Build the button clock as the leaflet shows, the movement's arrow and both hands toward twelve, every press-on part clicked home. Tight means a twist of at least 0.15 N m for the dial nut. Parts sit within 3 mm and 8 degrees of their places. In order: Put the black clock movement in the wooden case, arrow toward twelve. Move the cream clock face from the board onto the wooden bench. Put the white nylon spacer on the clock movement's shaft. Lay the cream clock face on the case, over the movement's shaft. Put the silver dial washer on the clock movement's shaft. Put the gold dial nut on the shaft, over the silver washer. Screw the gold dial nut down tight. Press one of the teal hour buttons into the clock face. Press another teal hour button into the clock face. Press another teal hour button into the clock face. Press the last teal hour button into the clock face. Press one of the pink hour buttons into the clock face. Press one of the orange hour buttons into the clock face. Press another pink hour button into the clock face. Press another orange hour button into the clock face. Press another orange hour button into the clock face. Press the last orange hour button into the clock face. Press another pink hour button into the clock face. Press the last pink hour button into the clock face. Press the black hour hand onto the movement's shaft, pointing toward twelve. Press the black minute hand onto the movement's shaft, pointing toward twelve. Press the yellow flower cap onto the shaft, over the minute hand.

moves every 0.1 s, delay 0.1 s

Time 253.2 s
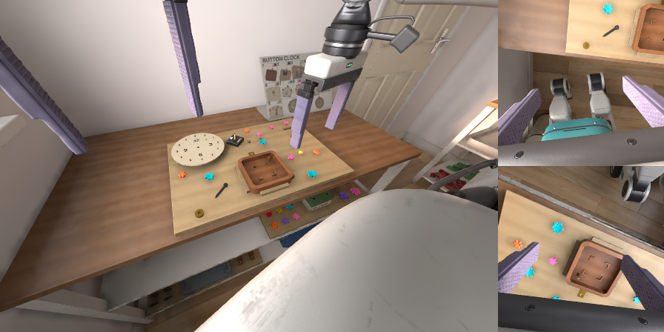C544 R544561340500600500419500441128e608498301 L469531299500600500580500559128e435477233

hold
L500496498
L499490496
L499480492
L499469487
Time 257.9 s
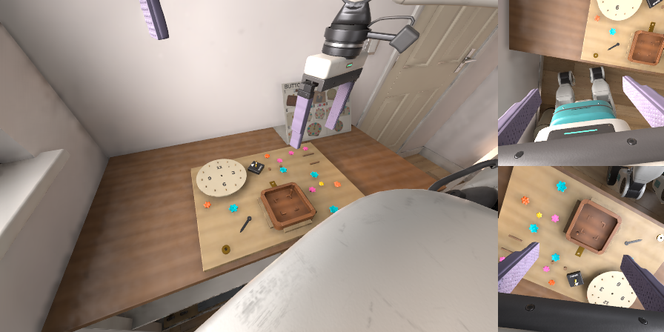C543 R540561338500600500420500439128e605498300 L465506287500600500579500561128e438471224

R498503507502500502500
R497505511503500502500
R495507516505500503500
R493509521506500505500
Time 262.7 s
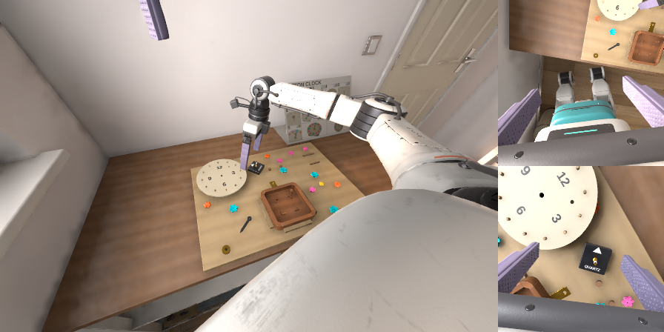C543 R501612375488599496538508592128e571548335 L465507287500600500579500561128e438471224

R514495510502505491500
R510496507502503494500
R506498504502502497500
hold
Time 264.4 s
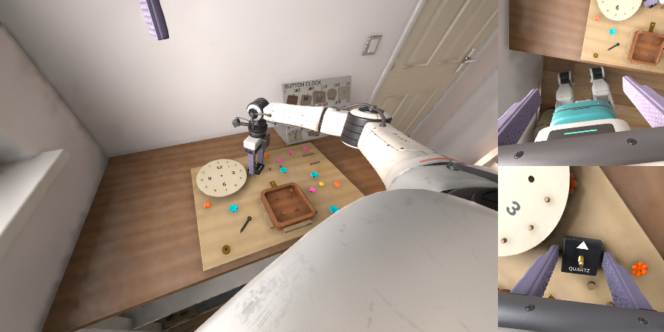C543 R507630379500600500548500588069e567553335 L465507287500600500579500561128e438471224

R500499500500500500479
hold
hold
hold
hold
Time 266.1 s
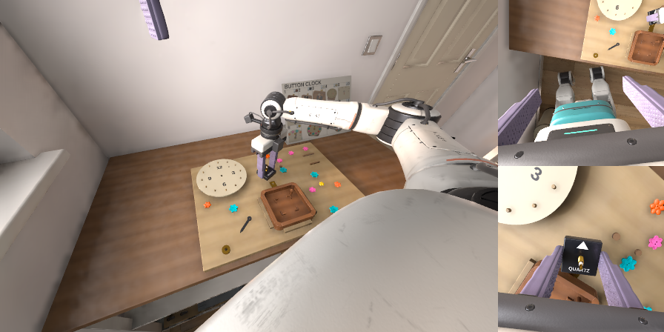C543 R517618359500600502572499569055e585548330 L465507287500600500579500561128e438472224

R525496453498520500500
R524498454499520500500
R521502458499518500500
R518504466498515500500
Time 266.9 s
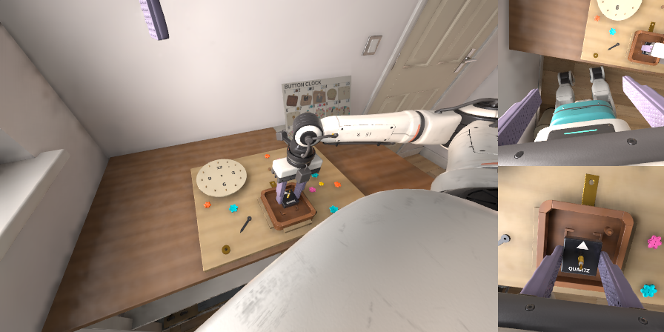C543 R532620331500600500594500533055e605542317 L465507287500600500579500561128e438472224

R500500500
hold
R500501500
R499504501501500502500
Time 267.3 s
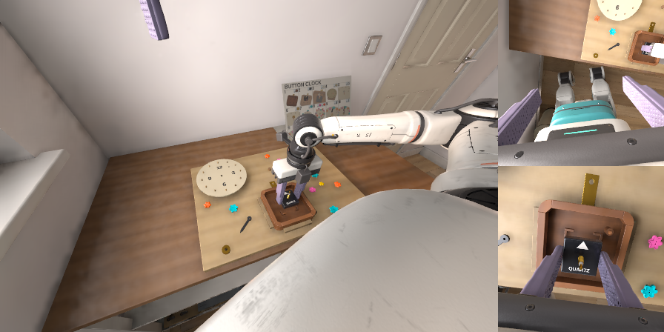C543 R532620331500600500594500533055e605542316 L465507287500600500579500561128e438471224

R499508501502500504500
R500510501503500505500
R500509500502500505500
R500507500
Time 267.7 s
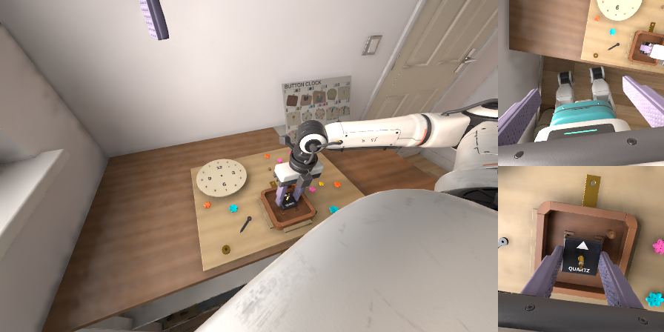C543 R532624332494600503594504533055e607541314 L465507287500600500579500561128e438471224

R500506500
R502503499
R503501498
R502501499499500498500
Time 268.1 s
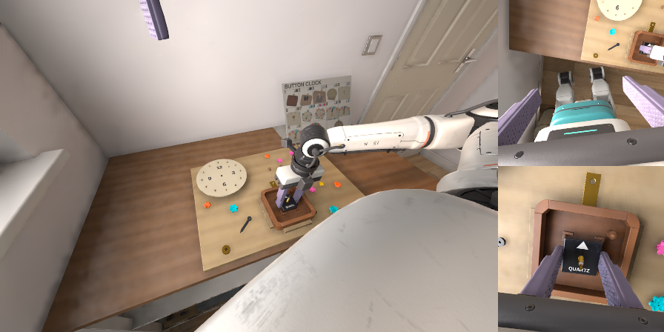C544 R533626331493600503595506532055e609540312 L465506288500600500580500560128e437471226

R501501500498500495500
R499501500497500494500
R499501501498500495500
hold
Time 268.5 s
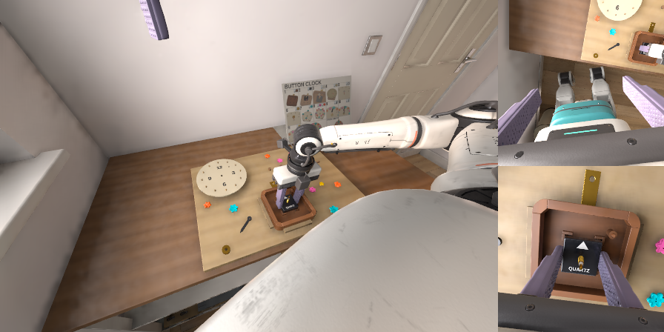C544 R533626331500600500595500532055e606543315 L465506288500600500580500560128e437471226

hold
hold
R500503500
R500506500
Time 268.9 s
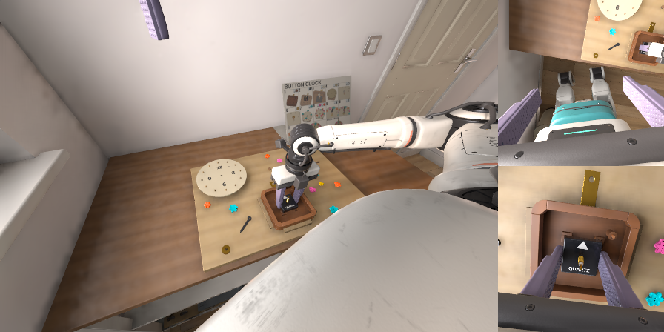C543 R533627331501600500594499533055e604544317 L465507287500600500579500561128e438471224

R500507500
R500509500
hold
R500509500
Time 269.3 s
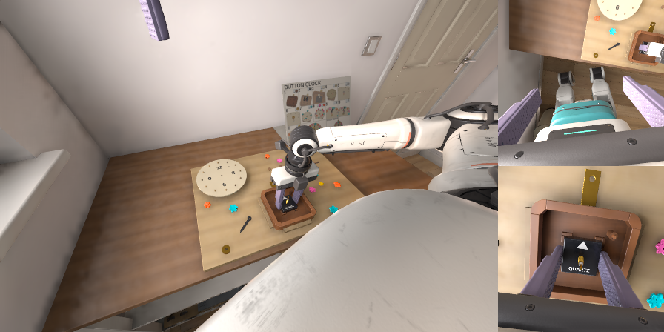C543 R533628332500600500594500533055e604544318 L465507287500600500579500561128e438472225

hold
R500508500
R500504500
R500500500
R500498500
R500497500
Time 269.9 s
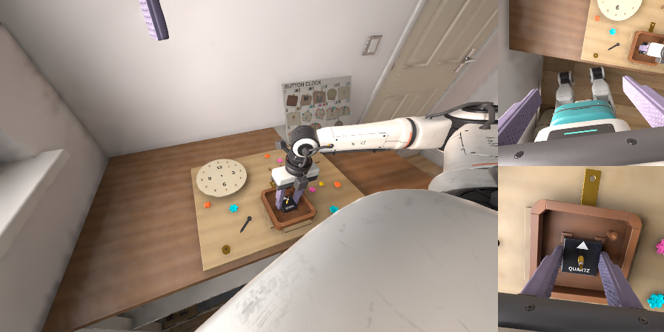C543 R533628331500600500594500533055e604544317 L465507287500600500579500561128e438472224

hold
hold
hold
R500500500
R500502500500500500510
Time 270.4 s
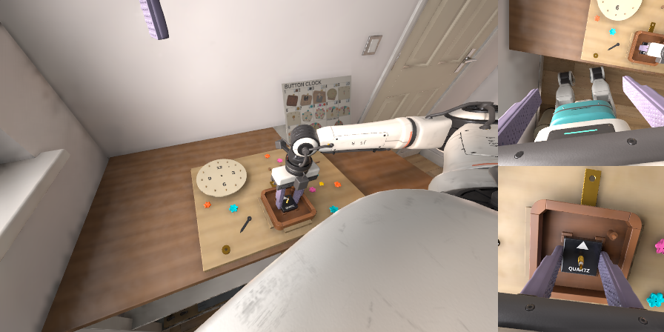C543 R533627331501600500594499533055e604544317 L465507287500600500579500561128e438471224

R500502500500500500509
R500500500
hold
R500499500
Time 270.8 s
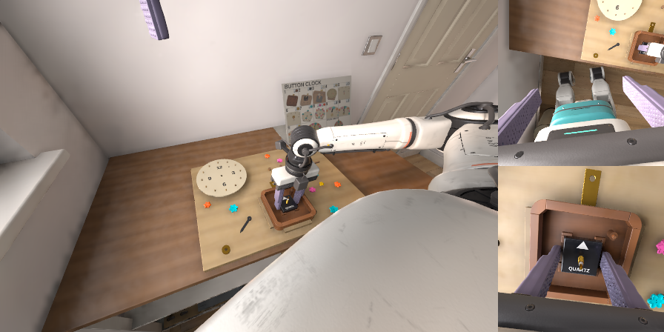C543 R533628331500600500594500533065e604544317 L465507287500600500579500561128e438471224

R500492500
R500483500
R500474500
R497469501500499500500
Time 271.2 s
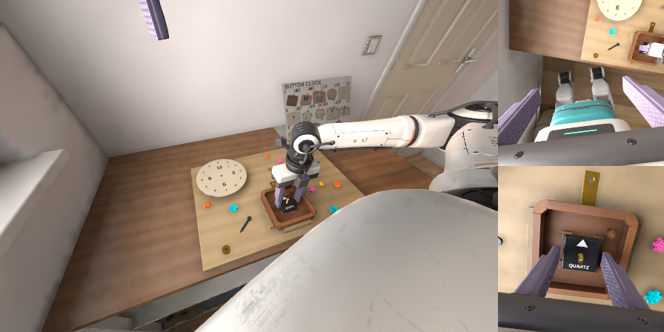C543 R533624331500600500594500533064e605543317 L465507287500600500579500561128e438471224

R484474505500498500500
R470483510499496500540e474507523
R459490515499494500540e460508530
R453494517500493500540e454511530
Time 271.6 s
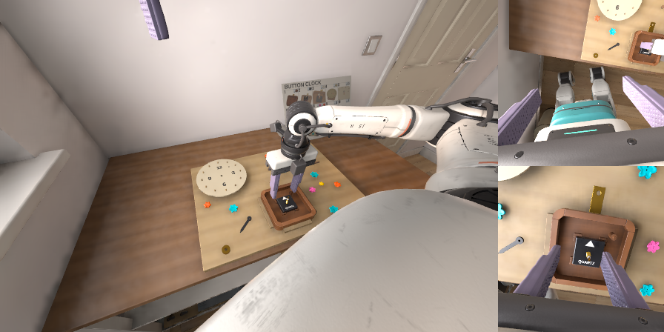C543 R526613334500600500593500536064e600543321 L465507287500600500579500561128e438471224

R451497517501493500540
R450498518501493500540
R450500518500493501540
R450502518500493501540
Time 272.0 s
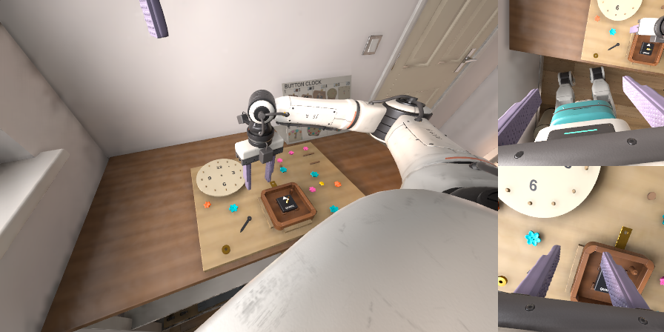C543 R504610341501600500589499546064e578548333 L465506287500600500579500561128e438471224

R453504517501494501540
R458506515501494501540
R471508511501496501526
R485509506501498501500
